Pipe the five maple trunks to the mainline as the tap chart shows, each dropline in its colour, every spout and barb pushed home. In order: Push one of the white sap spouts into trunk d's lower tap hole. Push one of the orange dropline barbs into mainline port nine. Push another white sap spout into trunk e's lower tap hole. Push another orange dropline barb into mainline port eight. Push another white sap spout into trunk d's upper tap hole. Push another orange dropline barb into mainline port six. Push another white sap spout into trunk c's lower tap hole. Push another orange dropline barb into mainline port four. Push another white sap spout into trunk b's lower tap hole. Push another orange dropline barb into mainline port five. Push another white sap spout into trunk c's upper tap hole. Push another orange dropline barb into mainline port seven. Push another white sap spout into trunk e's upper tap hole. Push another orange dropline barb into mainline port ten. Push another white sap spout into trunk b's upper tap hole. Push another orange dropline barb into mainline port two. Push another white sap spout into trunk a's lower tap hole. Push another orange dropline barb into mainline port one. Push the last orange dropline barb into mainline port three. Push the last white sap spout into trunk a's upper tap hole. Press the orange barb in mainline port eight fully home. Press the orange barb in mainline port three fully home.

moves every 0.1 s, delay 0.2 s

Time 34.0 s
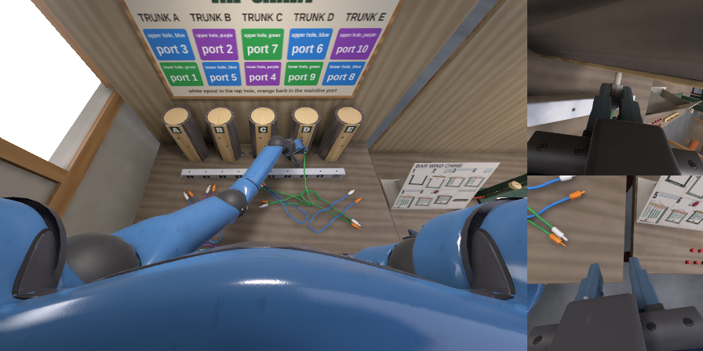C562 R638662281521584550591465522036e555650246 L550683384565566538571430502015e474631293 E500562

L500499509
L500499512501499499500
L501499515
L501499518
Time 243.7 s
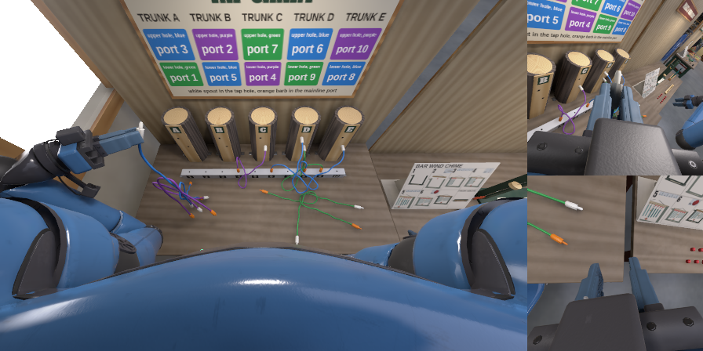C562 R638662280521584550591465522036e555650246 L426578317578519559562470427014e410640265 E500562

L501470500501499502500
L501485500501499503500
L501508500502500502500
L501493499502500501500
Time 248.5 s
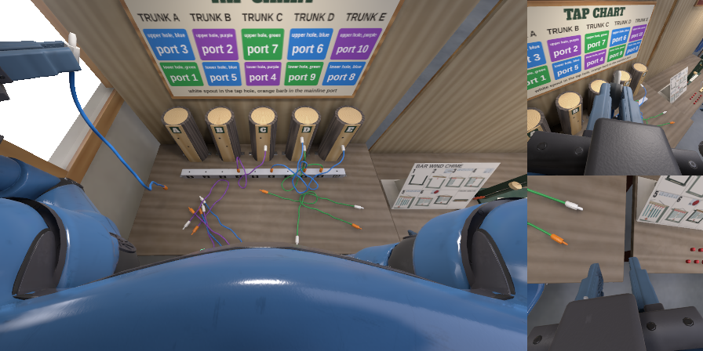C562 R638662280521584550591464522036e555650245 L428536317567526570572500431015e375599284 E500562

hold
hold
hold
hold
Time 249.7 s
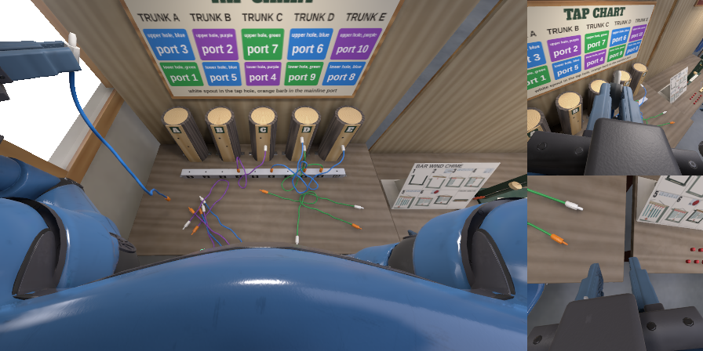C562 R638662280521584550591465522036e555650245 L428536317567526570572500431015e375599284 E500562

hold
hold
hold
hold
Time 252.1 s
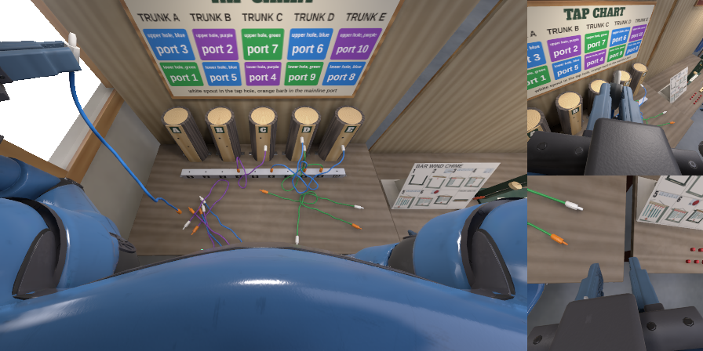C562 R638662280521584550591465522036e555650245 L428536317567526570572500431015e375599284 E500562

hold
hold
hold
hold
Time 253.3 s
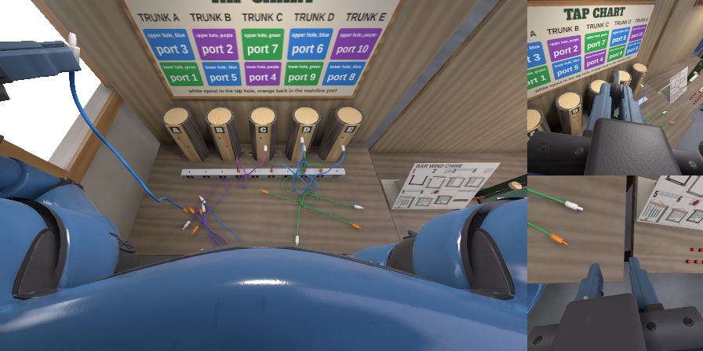C562 R638662280521584550591465522036e555650245 L428536317567526570572500431015e375599284 E500562

B477499500
L500499495 B464498500
B461498500
R501498491 B467499500
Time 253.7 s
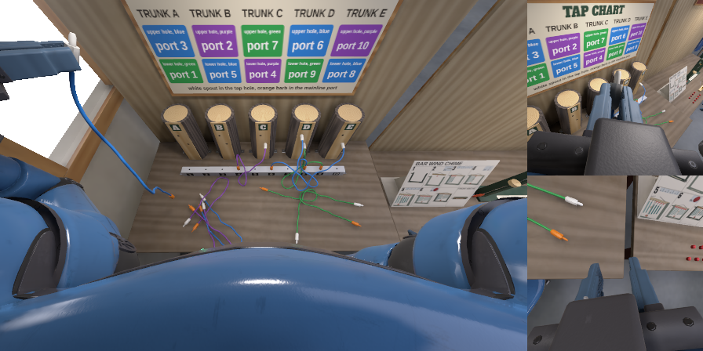C563 R638663279521584549591465522036e555650244 L428536317567527569572499431015e375598282 E500562

B482500500
hold
hold
hold
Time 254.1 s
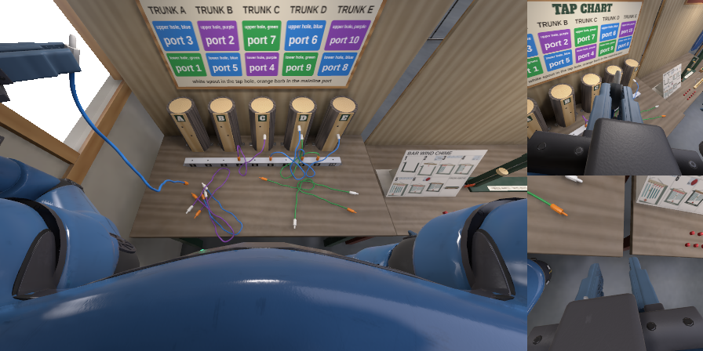C561 R638662283521583552591464521036e555651252 L428535317566525570573501431015e374599290 E500562

hold
hold
hold
L501497490501500501500
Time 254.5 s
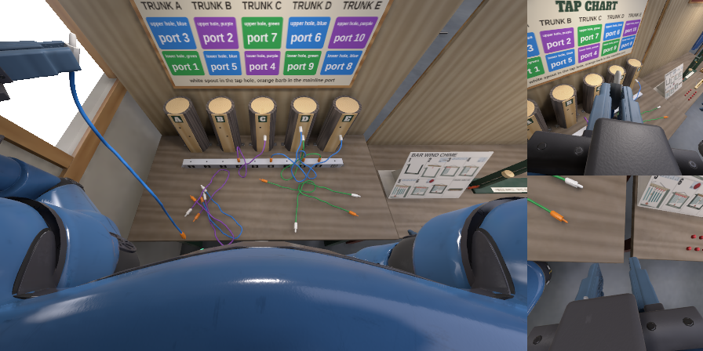C563 R638663279521584549591465522036e555650242 L428536317567527569572499431015e375598280 E500562

hold
hold
B500500500
hold
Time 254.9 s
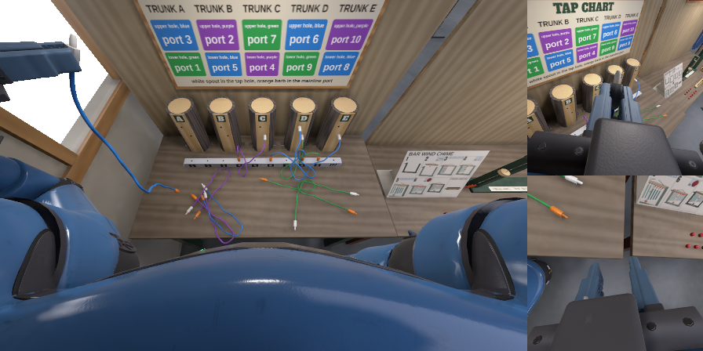C562 R638662281521584551591464521036e555651247 L428535317567526570572501431015e375599286 E500562

hold
L499496503502497499500
L497495518503493498500
L496494537504490497500
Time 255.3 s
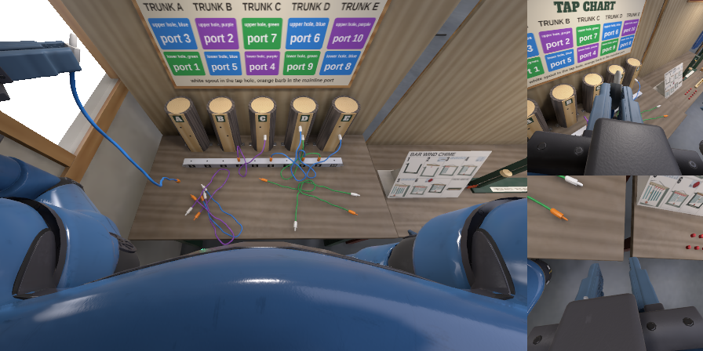C562 R638662280521584550591465522036e555650245 L428536318566526570573500431015e375598284 E500562

L494494550505487495500
L494496554505484495500
L494497551504483495500
L494498544503483495500
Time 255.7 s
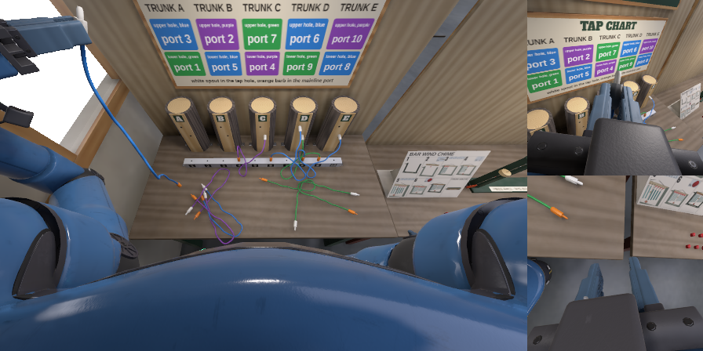C562 R638662280521584550591464522036e555650245 L425533334555518581583500444015e382601293 E500562

L494499540503483496500
L494502537502483496500
L495506535500484496500
L496510533499484497500
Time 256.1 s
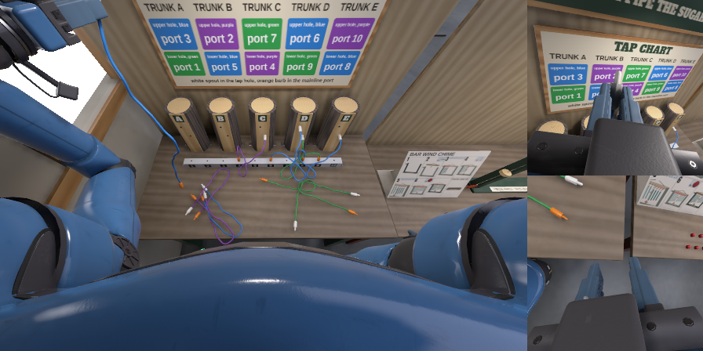C562 R638662280521584550591464522036e555650246 L423533354535511593594496465015e396606304 E500562

L497512530498483498500
L499513527498483498500
L500514523498483499500
L501516517497483500500
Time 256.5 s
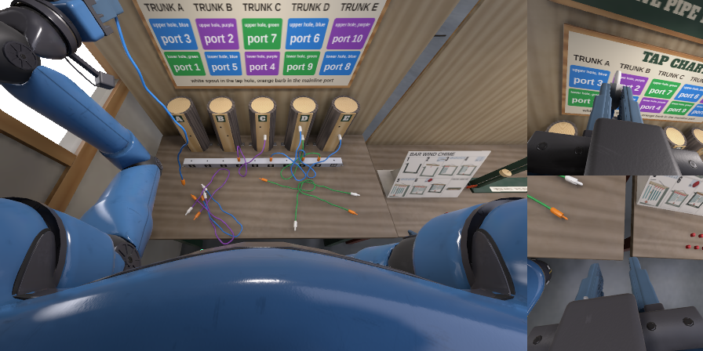C562 R638662280521584550591464522036e555650245 L421537368512511599599491489015e411610310 E500562

L503519512495483500500
L504521508494483501500
L505522504494482502500
L507522500494482502500
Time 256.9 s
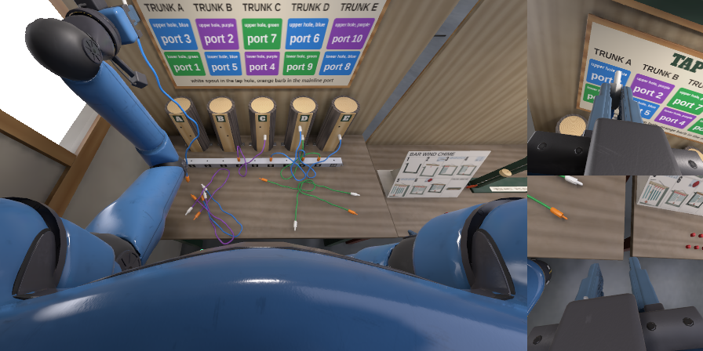C562 R638662280521584550591464522036e555650246 L422545376488517598599491514015e428614314 E500562

L508522496493482503500
L510522488493481504500
L512521481492481505500
L513519475492482506500
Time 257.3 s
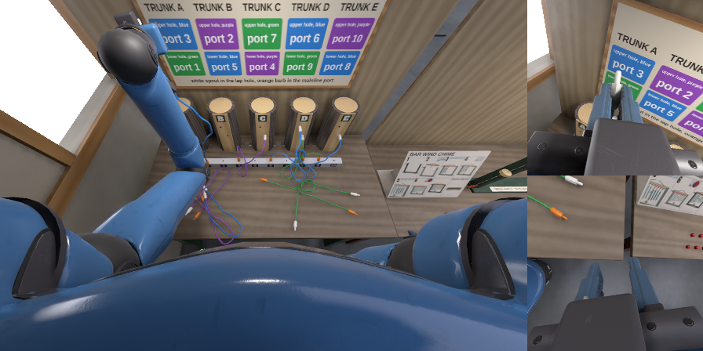C562 R638662280521584550591464522036e555650245 L425555375462525589591497540015e445619312 E500562

L514517470492481507500
L516514465492481508500
L517511460493481508500
L518509455494481509500
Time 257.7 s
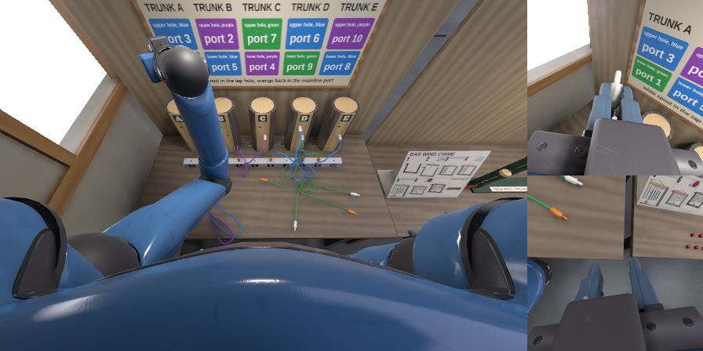C562 R638662280521584550591464522036e555650245 L431563364437530571577511563015e462623307 E500562

L519508452493481509500
L521510449492483509500
L522515454491486509500
L514527483490495504500
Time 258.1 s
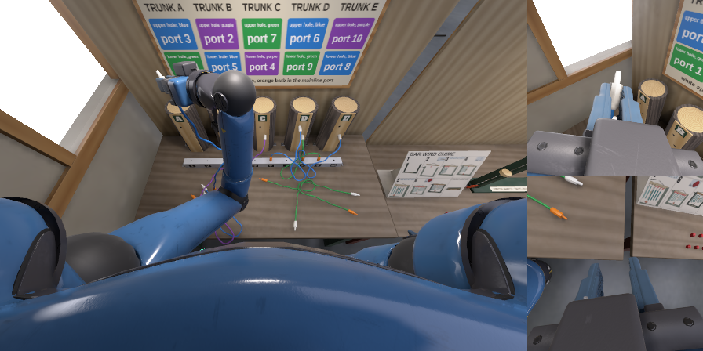C562 R638662280521584550591465522036e555650245 L440567344416526548554527579015e475628296 E500562

L505538516490506498500
L498542535491512495500
L495541541492515495500
L496541540492516494500
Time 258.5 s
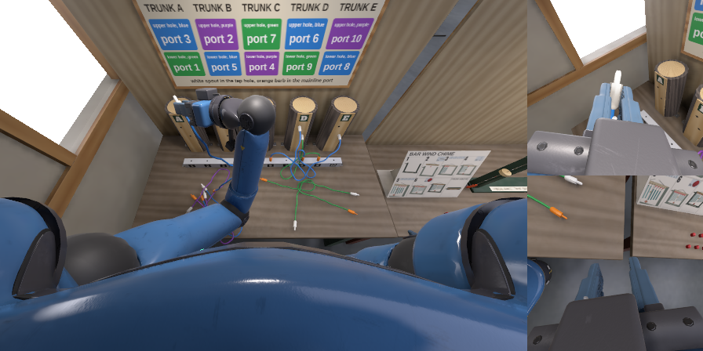C562 R637663281521584550591465522036e555650246 L445580342415529543552541575015e476634287 E500562

L498542537493516493500
L499544534492516492500
L499546532492516490500
L498548530491515488500
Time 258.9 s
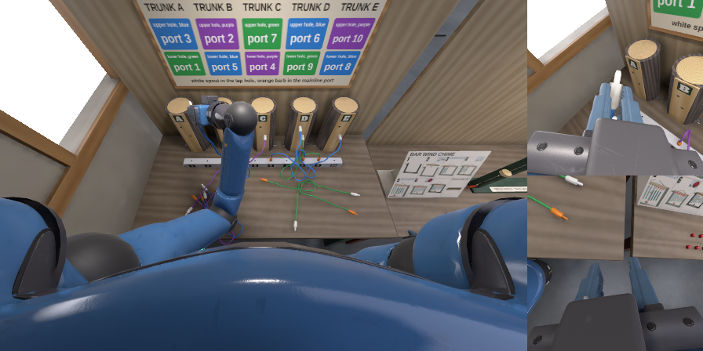C562 R638662280521584550591465522036e555650245 L443599358429542557571543556015e466639283 E500562

L498551529490515486500
L499554526489514484500
L500555522488514483500
L500554520488514481500
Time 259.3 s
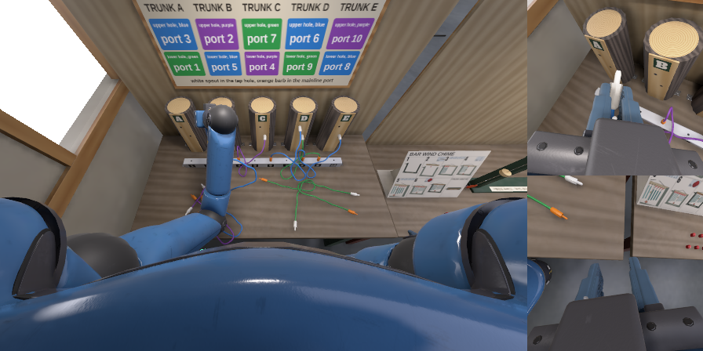C562 R638662280521584550591465522036e555650245 L442621372452562562588534533015e457642281 E500562

L501553518489513481500
L501549518491511483500
L501545518493509486500
L501539517496507491500
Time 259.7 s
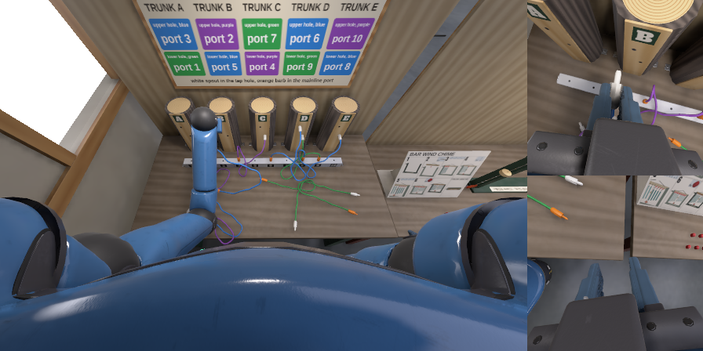C562 R638662280521584550591465522036e555650245 L442645380483581556599513511015e449642281 E500562

L501534516498504494500
L500531517499502497500
L500528517
L500523514
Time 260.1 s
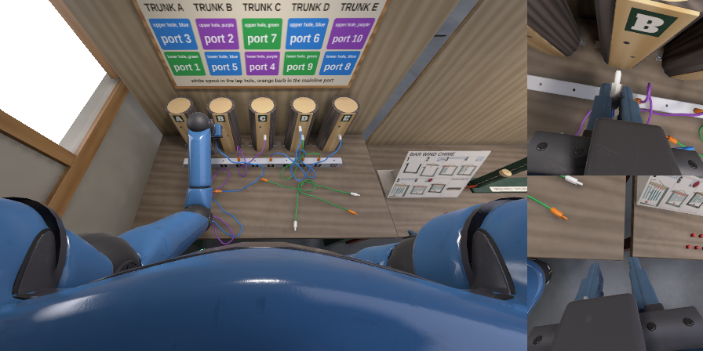C562 R638662280521584550591465522036e555650245 L442662388498586551600500503015e446641283 E500562

L500516510
L500508505
hold
hold
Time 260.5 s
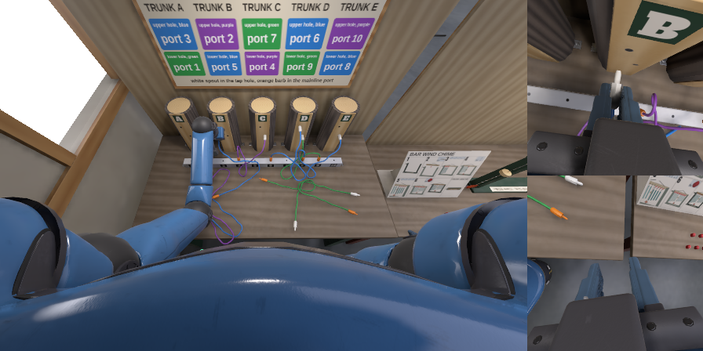C562 R638662280521584550591465522036e555650245 L442672393499586551600500502015e445640285 E500562

hold
hold
hold
hold
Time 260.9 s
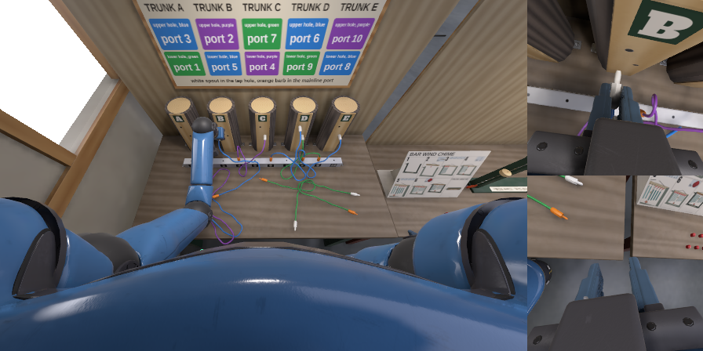C562 R638662280521584550591465522036e555650245 L442672393499586552600500502015e445640285 E500562

L505507500502500500500
L511514500505500500500
L515519499507500500500
L516520500508500500500
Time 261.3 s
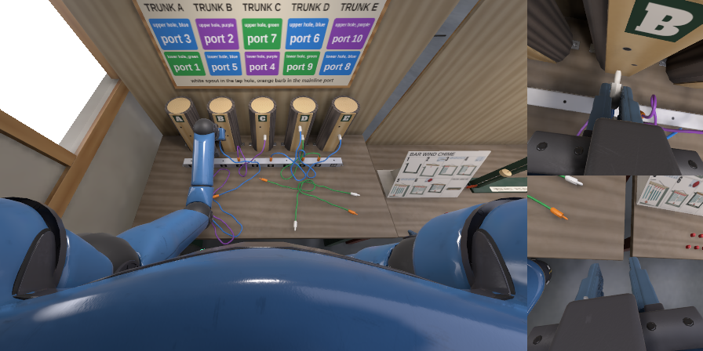C562 R638662280521584550591465522036e555650245 L444674393499585553600500503015e446641284 E500562

L512516504506500500500
L506509508504500500500
L502503511
L501501511
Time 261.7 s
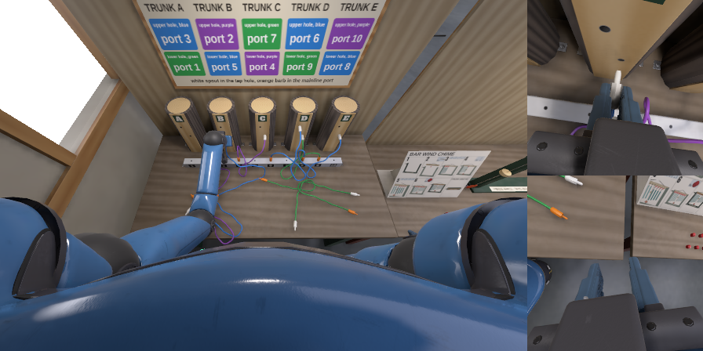C562 R638662280521584550591465522036e555650246 L449681395498579561600500503015e447643279 E500562

L500500509
L500499508
hold
hold
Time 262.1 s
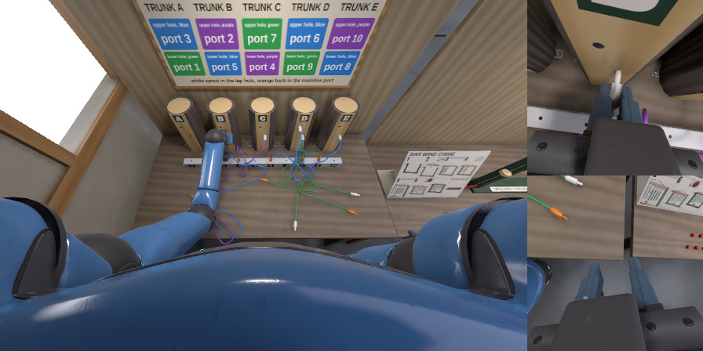C562 R638662280521584550591465522036e555650245 L450682399498579562600500503015e448642282 E500562

hold
hold
L500499504
hold
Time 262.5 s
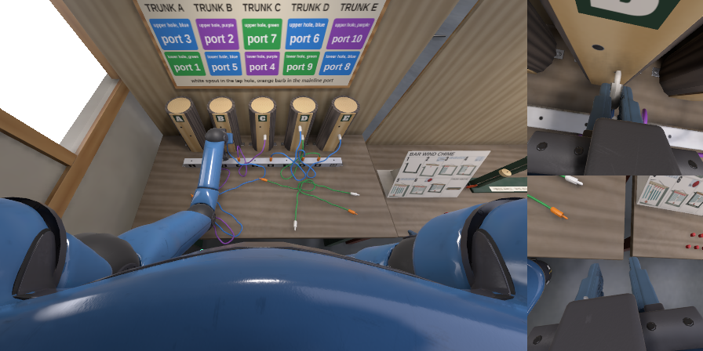C562 R638662281521584550591464522036e555650246 L450682399498579562600500503015e448641284 E500562

L500500504
hold
L499499504
hold
L500499504
hold
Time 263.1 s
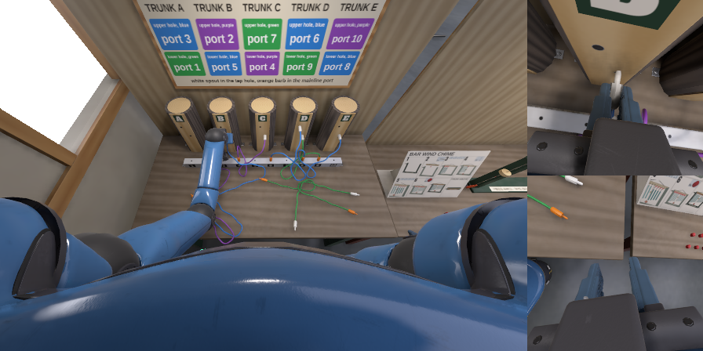C562 R638662281521584550591464522036e555650246 L449682400498579562600500502015e448641284 E500562

L501498503
hold
L501500504
L501501504
hold
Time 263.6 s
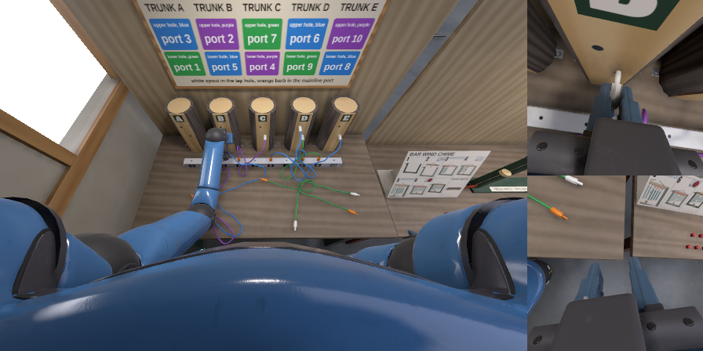C562 R638662280521584550591464522036e555650246 L450682399498579561600500503015e448641284 E500562

L501502503
L500502503
L499502504
L498502503
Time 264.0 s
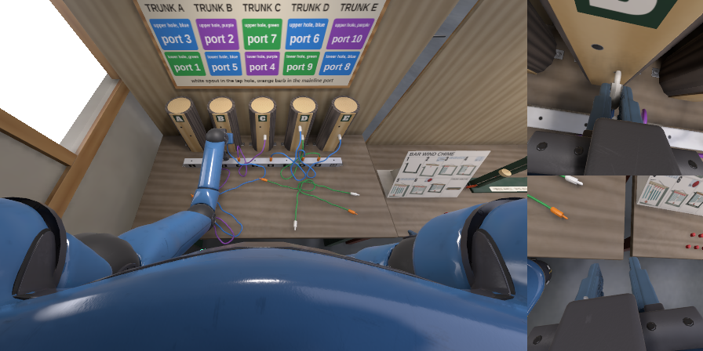C562 R638662281521584550591464522036e555650246 L450682400498578562600500503015e448641284 E500562

L498501503
L497500503
L497499503500500500500
L497498504
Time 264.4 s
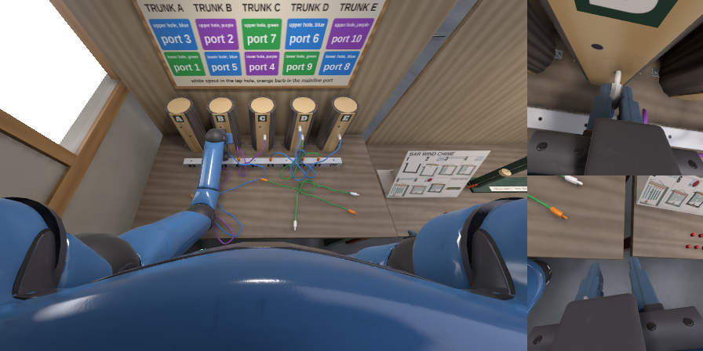C562 R638662281521584550591465522036e555650246 L449682400499578562600500502014e447641284 E500562

L497498503
L499498503
hold
L501499504501500499500
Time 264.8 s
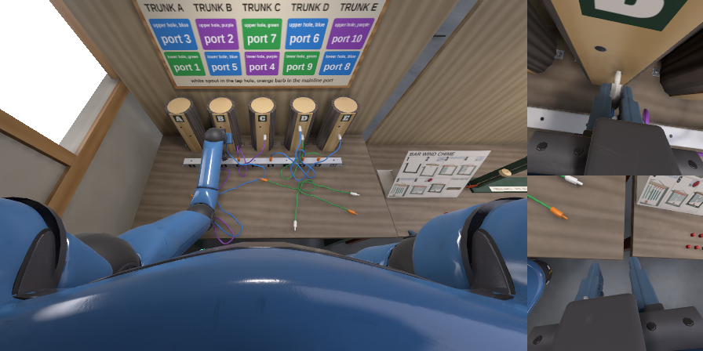C562 R638662281521584550591465522036e555650246 L449682399499579561600500502015e447641284 E500562

hold
hold
hold
L502498504
L503497504
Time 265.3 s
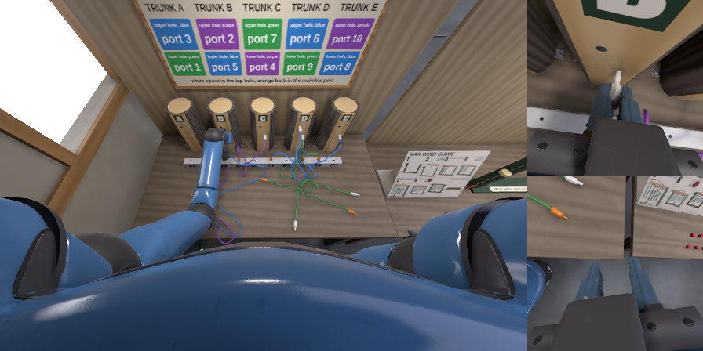C562 R638662281521584550591464522036e555650246 L449682400499579562600499502015e448641284 E500562

L504497504
L504497504
L503498504
L503499504
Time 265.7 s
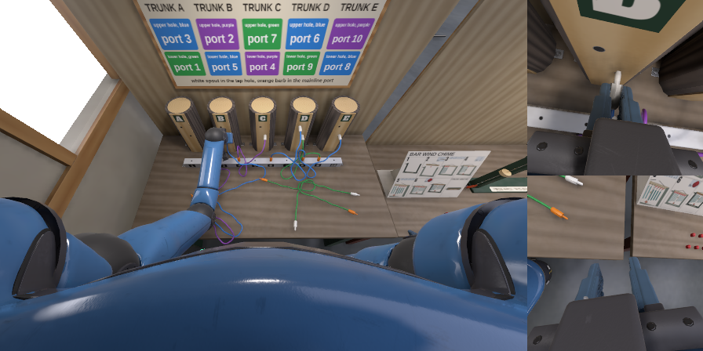C562 R638662281521584550591464522036e555650246 L450682400499579561600499503015e448641284 E500562

L503500503
L502501504
L501502504
L500503503
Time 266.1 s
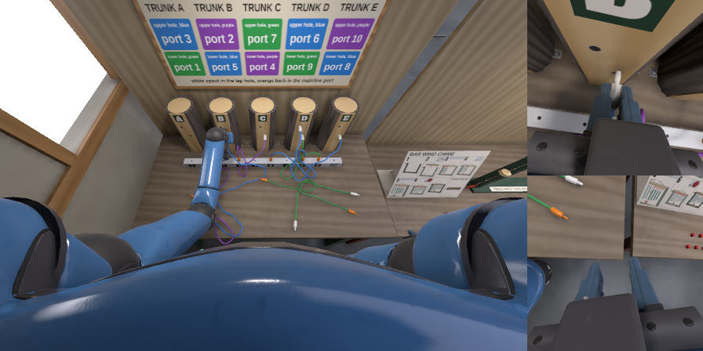C562 R638662281521584550591464522036e555650246 L450681400499579562600499503015e448641284 E500562

L500504503
L499504504
L498503504
L497503503
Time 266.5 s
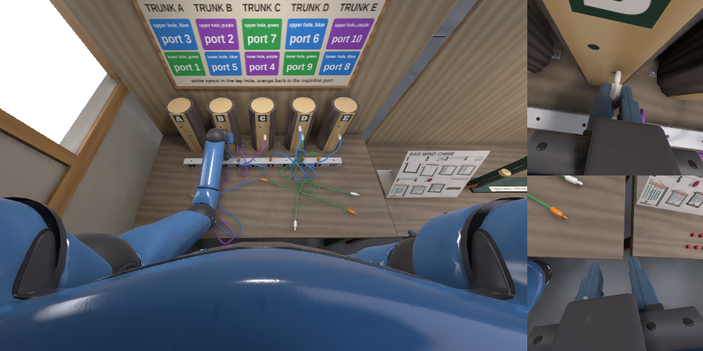C562 R638662281521584550591464522036e555650246 L450682400499578562600499502015e448641284 E500562

L496502503
L495502503
L495502503
L497501503
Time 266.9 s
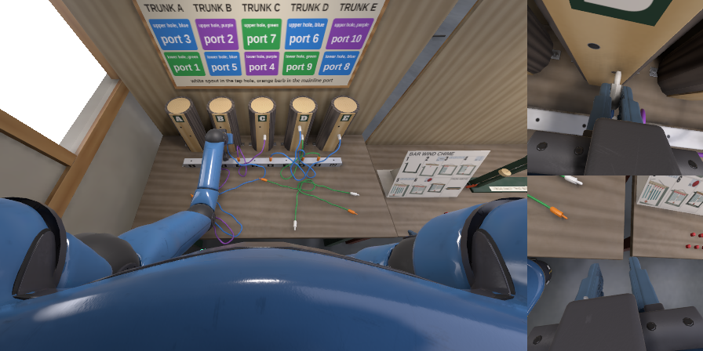C562 R638662281521584550591465522036e555651246 L450683400500578562600499502014e447641284 E500562

L499500503
L500500503500499499500
L499500504
L499500504
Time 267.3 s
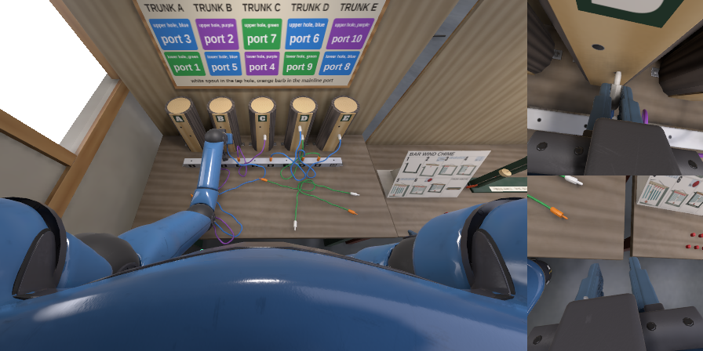C562 R638662281521584550591465522036e555650246 L449683400500578562600499502014e447641284 E500562

hold
L500499503
hold
L500499504501500499500
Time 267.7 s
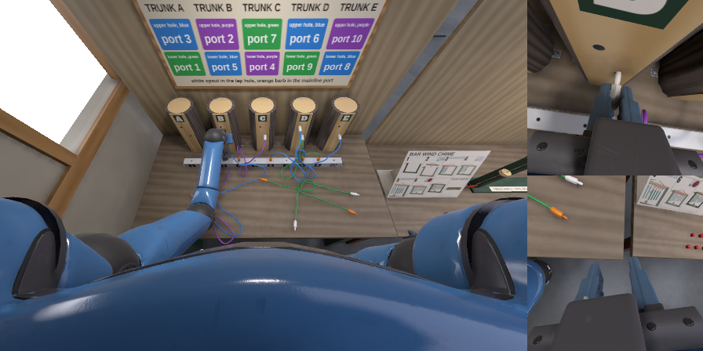C562 R638662281521584550591465522036e555650246 L449683400500579562600498502014e447641284 E500562

L499499504
L498499503
L498498503
L498497504
